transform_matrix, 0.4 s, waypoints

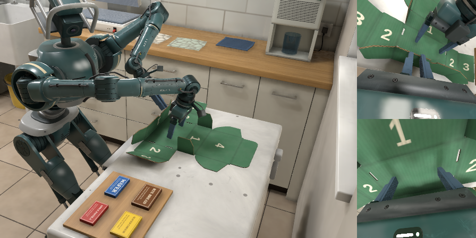R 525 9 25, -22 0 -97, -3 -100 1, 98. L 438 69 78, 72 -11 -68, 8 -97 23, 16. Base. Camera 959 -1081 748, -32 81 -50, 92 39 5
right matrix: 0.974 -0.033 -0.224 0.525 -0.034 -0.999 0.000 0.009 -0.224 0.007 -0.974 0.025; gripper: 0.098
left matrix: 0.686 0.077 0.724 0.438 0.221 -0.969 -0.107 0.069 0.693 0.233 -0.682 0.078; gripper: 0.016
base: 0.000 0.000 0.000

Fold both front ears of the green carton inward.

right matrix: 0.917 -0.374 -0.135 0.500 -0.373 -0.927 0.037 -0.044 -0.139 0.016 -0.990 0.098; gripper: 0.096
left matrix: 0.655 0.441 0.614 0.404 0.540 -0.841 0.027 0.111 0.528 0.314 -0.789 0.107; gripper: 0.040
